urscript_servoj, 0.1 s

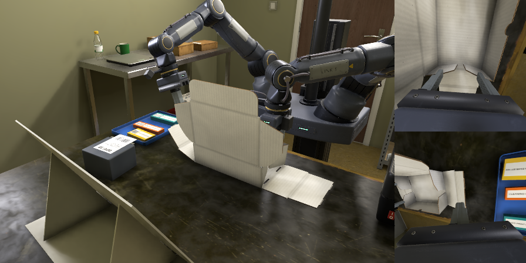R joints 16 39 13 69 -7 73 -5, 565 -248 135, -1 37 -93, 2 -93 -37, 0. L joints 13 58 51 75 -61 81 -44, 562 108 86, 1 0 -100, -100 -2 -1, 83. Torso joints 540. Base. Camera 1314 444 515, -70 -58 -42, -63 77 -1
servoj([0.2743, 0.6894, 0.2200, 1.1958, -0.1140, 1.2814, -0.0890]) # right
rq_move(255) # right
servoj([0.2350, 1.0112, 0.8893, 1.3065, -1.0611, 1.4152, -0.7688]) # left
rq_move(63) # left
set_torso([0.540])
set_base([0.000, 0.000, 0.0000])

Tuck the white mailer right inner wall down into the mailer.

servoj([0.3857, 0.7511, 0.2558, 1.1320, -0.0933, 1.2986, -0.1895]) # right
servoj([0.2342, 1.0204, 0.8845, 1.2973, -1.0603, 1.4195, -0.7754]) # left
rq_move(62) # left
set_torso([0.538])
set_base([0.000, 0.000, -0.0003])
